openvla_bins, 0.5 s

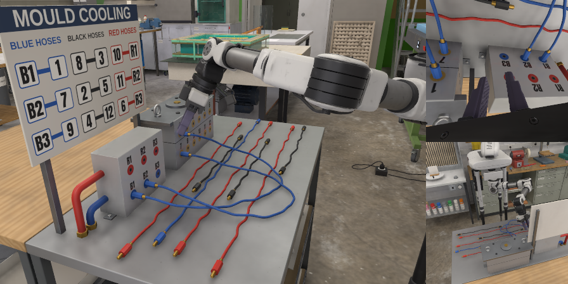R -85 -38 922, -44 84 31, 4 36 -93, 26. Base. Camera 489, -2 -92 -38

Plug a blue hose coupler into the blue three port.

123 157 66 125 64 104 59 128 128 128
